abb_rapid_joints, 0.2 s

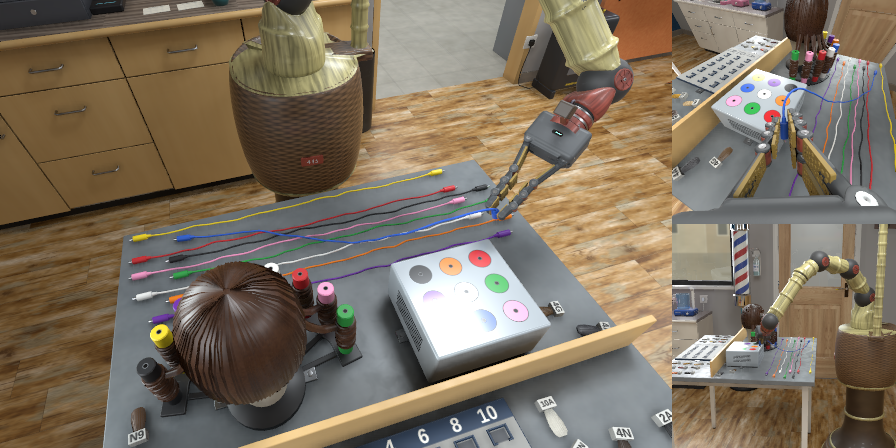R joints -45 41 26 71 -54 77 -46, 617 275 170, 37 -75 -55, -87 -48 8, 12. Torso joints 237. Base. Camera 1037 -115 674, -66 14 -74, 23 97 -2
MoveAbsJ [-44.8,41.0,26.0,70.6,-54.1,76.5,-46.1], vmax, fine, tool0;
g_MoveTo 11.8;
Set_torso [236.5];
Set_base [0.0,0.0,0.0];

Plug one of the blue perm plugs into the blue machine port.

MoveAbsJ [-42.7,50.0,26.2,64.5,-71.8,84.9,-40.0], vmax, fine, tool0;
g_MoveTo 0.4;
